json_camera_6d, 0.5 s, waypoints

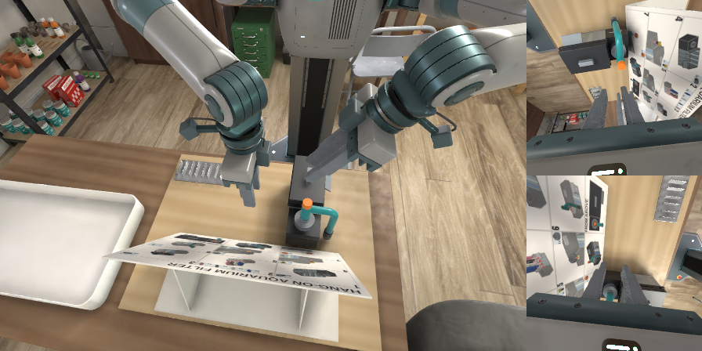R -25 38 581, 5 57 82, 19 -81 56, 34. L 96 -15 517, -46 43 78, -18 81 -55, 30. Base. Camera 696, -5 -57 -82
{"right": {"position": [-0.025, 0.038, 0.581], "rotation": [-0.980, -0.126, 0.151, 0.190, -0.810, 0.556], "gripper": 0.034}, "left": {"position": [0.096, -0.015, 0.517], "rotation": [0.869, 0.396, 0.297, -0.181, 0.813, -0.554], "gripper": 0.030}, "base": [0.000, 0.000, 0.000]}

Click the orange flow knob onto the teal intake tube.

{"right": {"position": [-0.025, 0.039, 0.581], "rotation": [-0.981, -0.126, 0.150, 0.189, -0.810, 0.555], "gripper": 0.034}, "left": {"position": [0.097, -0.020, 0.515], "rotation": [0.869, 0.395, 0.298, -0.182, 0.815, -0.551], "gripper": 0.030}, "base": [0.000, 0.000, 0.000]}
